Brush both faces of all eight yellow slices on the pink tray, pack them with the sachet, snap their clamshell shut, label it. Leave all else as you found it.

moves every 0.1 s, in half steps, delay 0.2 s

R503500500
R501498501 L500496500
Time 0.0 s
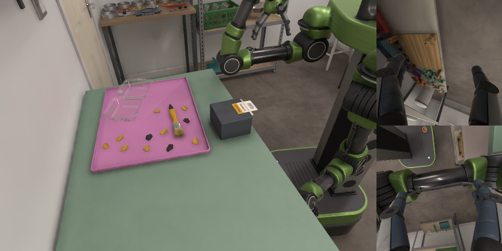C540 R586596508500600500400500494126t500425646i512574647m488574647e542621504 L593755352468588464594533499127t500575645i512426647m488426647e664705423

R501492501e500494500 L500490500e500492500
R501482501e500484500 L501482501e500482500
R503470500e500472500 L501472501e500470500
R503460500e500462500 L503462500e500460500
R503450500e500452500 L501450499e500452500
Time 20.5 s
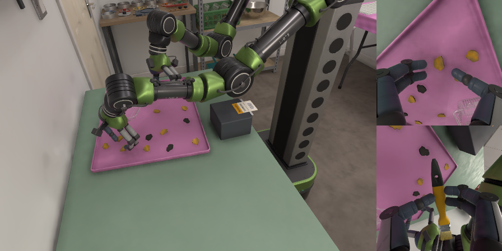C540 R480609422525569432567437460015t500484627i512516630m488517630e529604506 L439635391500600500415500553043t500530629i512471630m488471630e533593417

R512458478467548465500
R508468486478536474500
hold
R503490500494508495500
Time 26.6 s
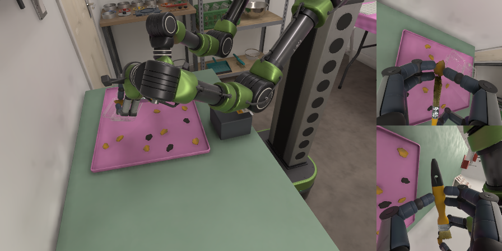C540 R484601401522549416537416460015t500483629i512516630m488516630e528598500 L448594390441575530479450584013t500515629i512486630m488486630e546601406

R478484491t500512494i500489494
R477486490
R480486492
R493494499
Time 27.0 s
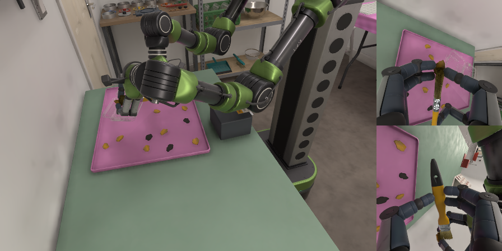C540 R480599399522549416537416460015t500483629i512516630m488516630e526594498 L448594390441575530479450584013t500515629i512486630m488486630e546601406

R507502507
R519508512
R526510516
R528512517
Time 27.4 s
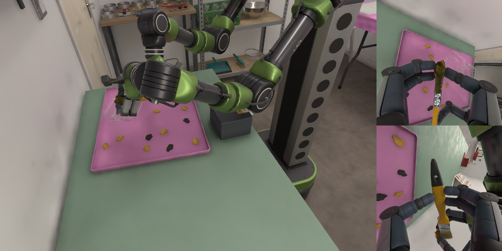C540 R479599399522549416537416460015t500483629i512516630m488516630e526594498 L448594390441575530479450584013t500515629i512486630m488486630e546601406

R525512515
R512504508
R496494499
R484488494
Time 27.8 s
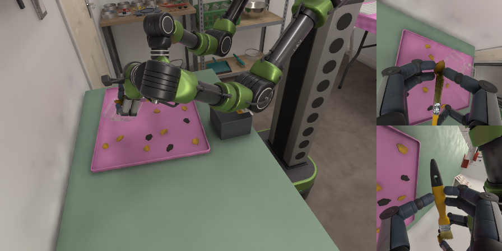C540 R483601401522549416537416460015t500483629i512516630m488516630e528598500 L448594390441575530479450584013t500515629i512486630m488486630e546601406

R478484491
R477484490
R478486491
R490492496
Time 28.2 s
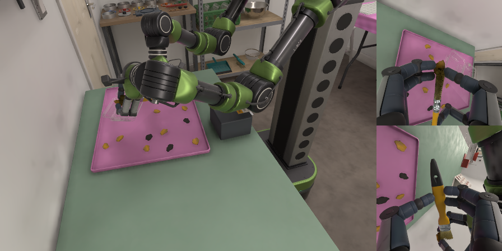C540 R480599399522549416537416460015t500483629i512516630m488516630e526595498 L448594390441575530479450584013t500515629i512486630m488486630e546601406

R504500504 Lt500494496i500504499m500503500
R517506511
R522510515
R523510516
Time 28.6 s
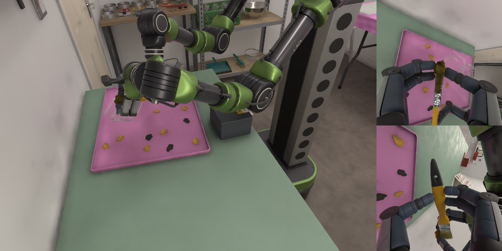C540 R479598399522549416537416460015t500483629i512516630m488516630e525594498 L448594390441575530479450584013t500515628i512485631m488485631e546601406

R523510516
R523510516
R526512516 Li500505497m500504498
R536510517
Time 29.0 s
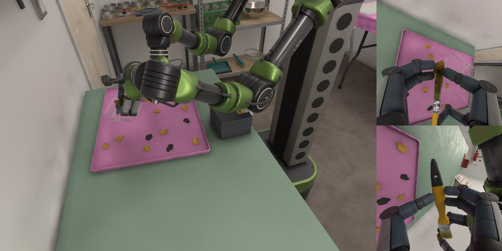C540 R483600401522549416537416460015t500483629i512516630m488516630e528598500 L448594390441575530479450584013t500515628i512485631m488485631e546601406

R543514521500500503500
R521534527496492513500
R489556533494484527500
R458574537492478536500
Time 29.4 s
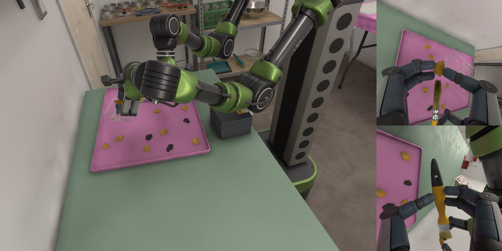C540 R488603404521550416539417461015t500483629i512516630m488516630e532603502 L448594390441575530479450584013t500515628i512485631m488485631e546601406

R445582539489476542500
R438586541489474544500
R441580535491476543500
R441546517493482531500
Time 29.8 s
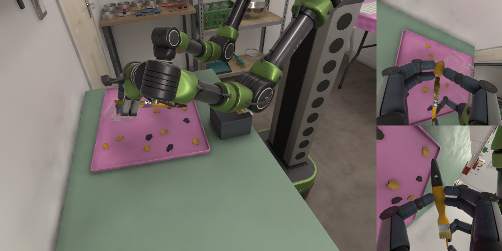C540 R480616409522550416560425471015t500483629i512516630m488516630e533609509 L448594390441575530479450584013t500515628i512485631m488485631e546600406

R447508495
R461480483
R478474483
R485478486
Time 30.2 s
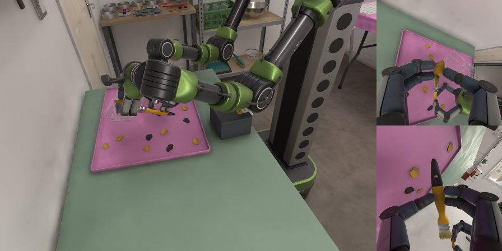C540 R471620410522550416571433479015t500483629i512516630m488516630e530608511 L448594390441575529479450584013t500515628i512485631m488485631e546600406

R485480489499502501500
R480482490
R478484488
R478484488
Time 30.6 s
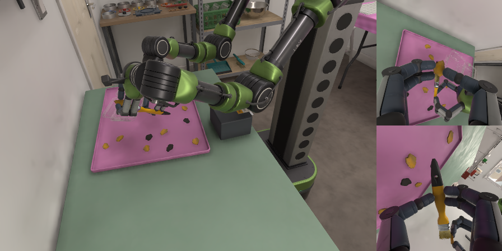C540 R469617408521550416571433479015t500483629i512516630m488515630e528605508 L448594390441575530479450584013t500515628i512485631m488485631e546601406

R481486491
R493492499
R507500507
R519506512
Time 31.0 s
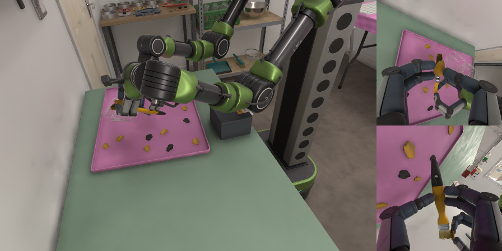C540 R465616406521550416571433479015t500483629i512516630m488516630e526602507 L448594390441575530479450584013t500515628i512485631m488485631e546601406

R525510515
R528512517
R525510515
R512504508
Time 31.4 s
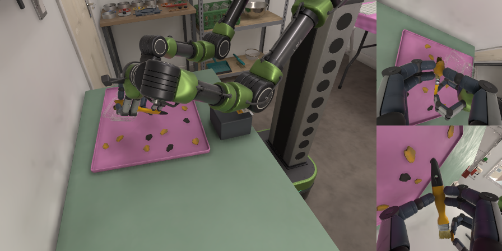C540 R468617407521550416571433479015t500483629i512516630m488515630e528605508 L448594390441575530479450584013t500515628i512485631m488485631e546601406

R497496500500498500500 Lt500495498m500505498
R484488494
R478486488
R477484487
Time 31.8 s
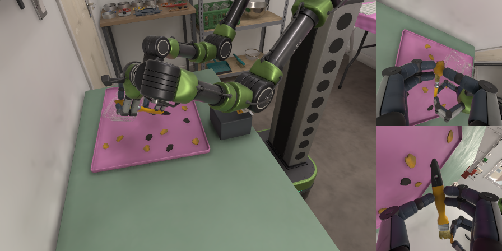C540 R469618408522550416571433479015t500483629i512516630m488515630e528605509 L448594390441575530479450584013t500515629i512486631m488486631e546601406

R480486490
R491490498
R506498505
R516504512
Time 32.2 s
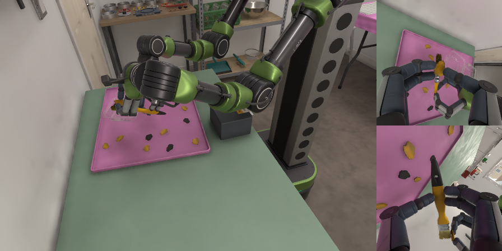C540 R466616406522550416571433479015t500483629i512516630m488515630e526602507 L448594390441575530479450584013t500515629i512486631m488486631e546601406

R522508515
R522510515
R525512515
R523510513
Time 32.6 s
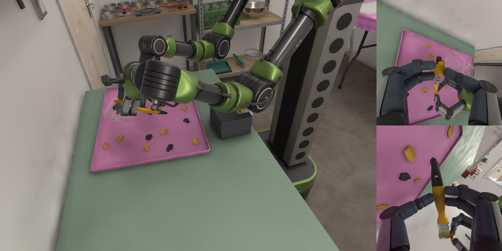C540 R468617407522550416571433479015t500483629i512516630m488515630e528605508 L448594390441575530479450584013t500515629i512486631m488486631e546601406

R526512516
R529520521
R532528527
R527524524
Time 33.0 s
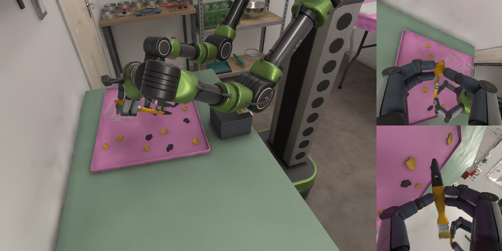C540 R472619409522550416571433479015t500483629i512516630m488515630e531608510 L448594390441575530479450584012t500515629i512486631m488486631e546601406

Rt500512493i500490495m500491495
hold
hold
hold
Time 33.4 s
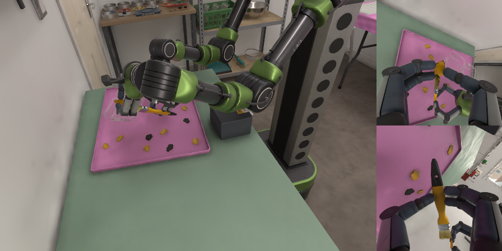C540 R475622412522550416572433479015t500484629i512516630m488516630e533612513 L448594390441575530479450584012t500515629i512486631m488486631e546600405

hold
R487474535497512494500
R473448565494526489500 L499500510499498499500
R460426591491536483500 L486520544495494485500
R456418601489540482500 L471542588489488468500
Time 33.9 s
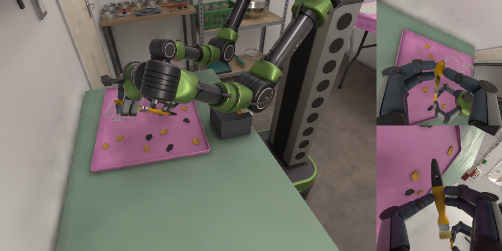C540 R474621414520549415570432477015t500484629i512516630m488516630e533613515 L448594390441575530479450584012t500515629i512486631m488486631e546601406

R456416604491540481500 L458560622484484455500
R456414604491540481500 L453568636482482451500
R455414602491540481500 L454572639481480450500
R456414601489540482500 L454574639481480450500
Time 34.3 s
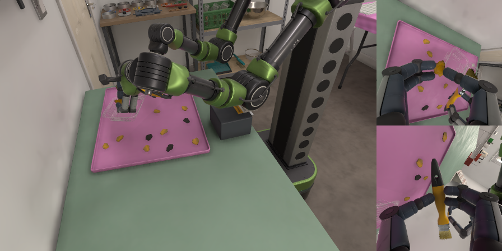C540 R466608429505543410557425467015t500484628i512516630m488516630e532615521 L444601403453585522466459585012t500515629i512486631m488486631e541601415

R456414601489540482500 L452574641479480449500
R460418597489538482500 L454574639481480450500
R472440572494528486500 L456576631481480453500
R483466542 L462582615484484458500
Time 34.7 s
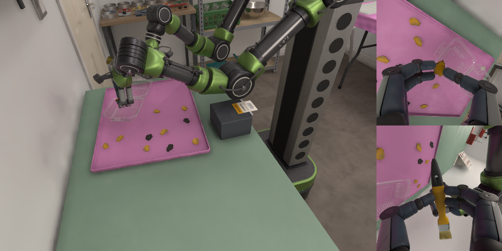C540 R459595445489538408541418461015t500484628i512516630m488516630e527614525 L436614424478597509448480583012t500515629i512486631m488486631e532597429

L475594580487488472500
L488600543494494486500
L499592516
L502574504
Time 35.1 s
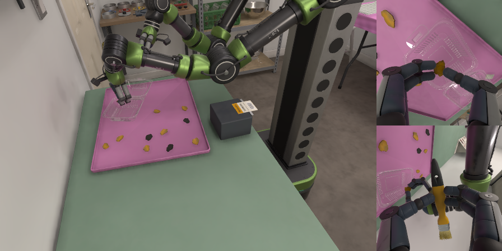C540 R455589452482537409533415459015t500484628i512516630m488516630e525613526 L430627441499600500439499579012t500515629i512486631m488486631e526591438

L503552500
L501534501
L501518501
L501508501
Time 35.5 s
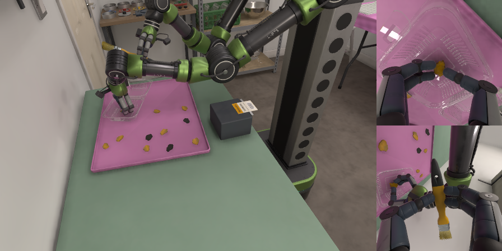C540 R455589452482537409533415459015t500484628i512516630m488516630e525613526 L430639442500600500439500579012t500515629i512486631m488486631e527593439

hold
hold
hold
hold
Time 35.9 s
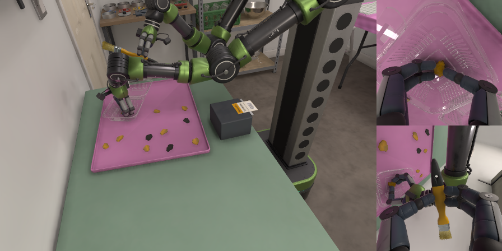C540 R455589452482537409533415459015t500484628i512516630m488516630e525613526 L430640442500600500439500579012t500515629i512486631m488486630e527593439

hold
hold
R500498500
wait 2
Lt500497499i500502499m500502499
Lt500500501i500501500m500501500
Lt500502500i500498500m500499500
Lt500503500i500497500m500497500
Lt500505500i500496500m500496500
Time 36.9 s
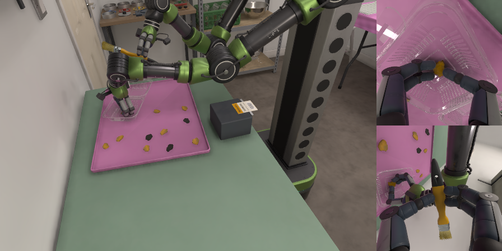C540 R455589452482537409533415459015t500484628i512516630m488516630e525613526 L430640442499600500439500579013t500515628i512485631m488485630e527593439

Lt500510501i500491500m500491500
Lt500516502i500485501m500485501
Lt500517502i500484500m500485500
Lt500516502i500486500m500488500
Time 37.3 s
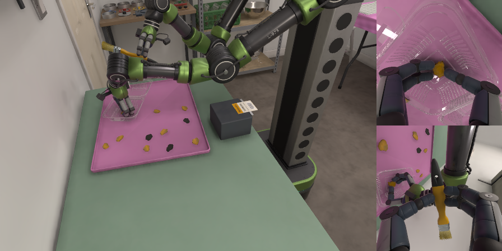C540 R455589452482537409533415459015t500484628i512516630m488516630e525613526 L430641442499600500439500579023t500520627i512481630m488480630e527593439

Lt500512502m500492500
Lt500504502i500498501m500498501
Lt500498501i500502501m500502501
Lt500494500i500506500m500505500
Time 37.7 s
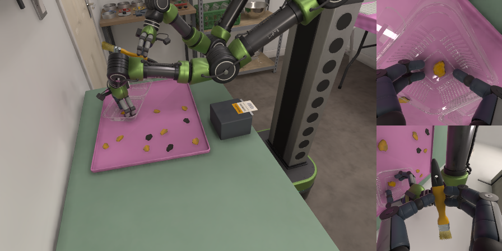C540 R455589452482537409533415459015t500484628i512516630m488516630e525613526 L430640442499600500439499579052t500534628i512466630m488466630e527593439

Lt500492498i500507499m500506499
Li500505499
Lt500495499i500504499m500504499
L506498500t500497500i500503500m500503500
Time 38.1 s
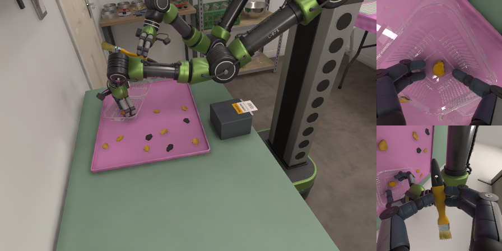C540 R455589452482537409533415459015t500484628i512516630m488516630e525613526 L430641442499600500439500579041t500528627i512471630m488471629e527593439

L504486501t500498501
L504462498t500500502i500501501m500501501
L503426497t500505503i500497502m500498502
L504412472500492500500i500497501
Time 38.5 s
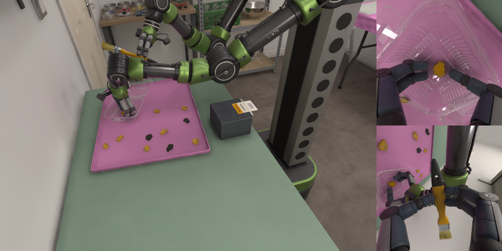C540 R455589452482537409533415459015t500484628i512516630m488516630e525613526 L430640442500600500439500579034t500525627i512475629m488474629e527593439

L507420430500480500500m500498501
L509446389500470500500
L511472358500462500500
L512492348500460500500
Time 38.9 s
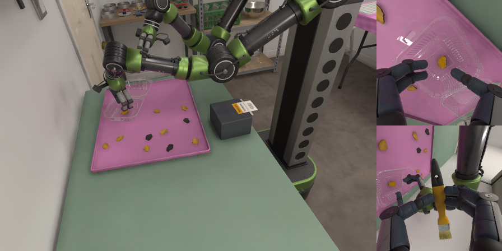C540 R455589452482537409533415459015t500484628i512516630m488516630e525613526 L430628436499600500434500575041t500529630i512472630m488472631e526591435

L512504348500458500500
L510526376500466500500
L508552418500476500500
L507558457
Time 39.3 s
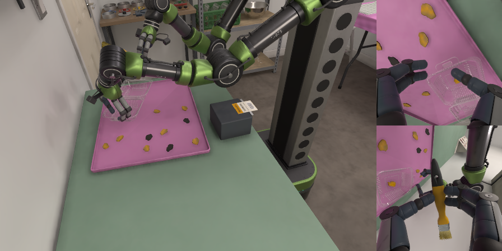C540 R455589452482537409533415459015t500484628i512516630m488516630e525613526 L432627412500600500420500559041t500530630i512472630m488472631e528590425

L505544483
hold
hold
hold
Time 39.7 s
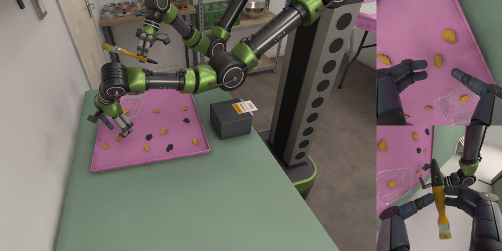C540 R455589452482537409533415459015t500484628i512516630m488516630e525613526 L433635404500600501415500553041t500530630i512472630m488472631e529591423

hold
hold
L500516500499494499500t500495500i500505500m500505500
L501532499499490499500
L501540499499490499500t500495500i500505500m500505500
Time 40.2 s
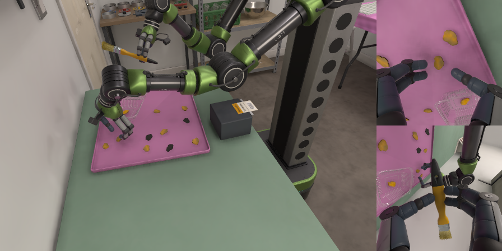C540 R455589452482537409533415459015t500484628i512516630m488516630e525613526 L433635404500600500415500553041t500530630i512472630m488472631e529591423

L501534499t500499499i500501500m500501499
L501522501t500496498i500502499m500502499
Lt500499500i500501500m500501500
Lt500497500i500502500m500502500
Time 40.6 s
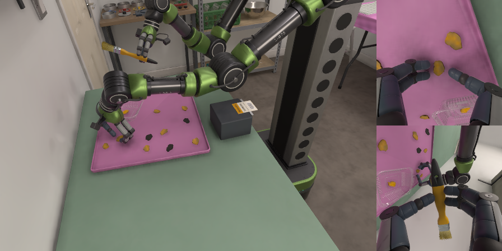C540 R455589452482537409533415459015t500484628i512516630m488516630e525613526 L432641404500600500413500549031t500524629i512477630m488477630e529592423

Lt500496499i500503499m500503499
Lt500496499i500503499m500504499
Lt500496499i500503499
Lm500503500
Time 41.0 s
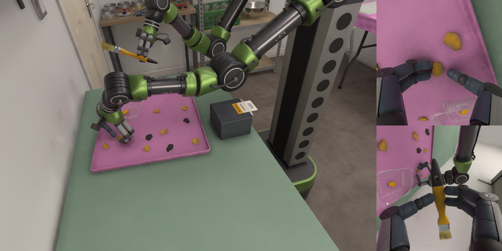C540 R455589452482537409533415459015t500484628i512516630m488516630e525613526 L432641404500600500413500549025t500520627i512479629m488479629e529592423

L504504501500500500500t500498501i500502500
Li500502500m500502500
Lt500499501i500502500m500502500
Lt500499500i500502500m500502500
L504502501i500502500
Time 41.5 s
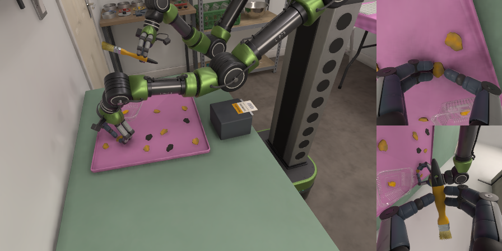C540 R455589452482537409533415459015t500484628i512516630m488516630e525613526 L432641404500600500413500549017t500517626i512482629m488483629e530592423

Lt500498501
Lm500501501
L503500500t500500502i500501501
L503490500
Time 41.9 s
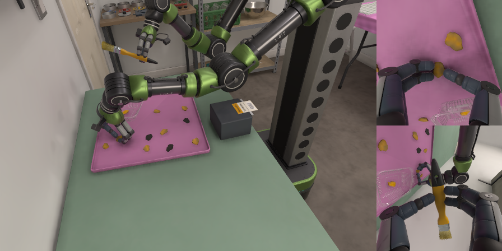C540 R455589452482537409533415459015t500484628i512516630m488516630e525613526 L432641404500600500413500549014t500515626i512484628m488484628e530592423

R505500494 L503474500
R528508463503492497500 L510444495500506508500t500500501m500501500
R554516427505484494500 L518414489502516518500t500499500i500501500m500501500
R576524399508476491500 L532396480504530534500t500498500i500502500m500502500
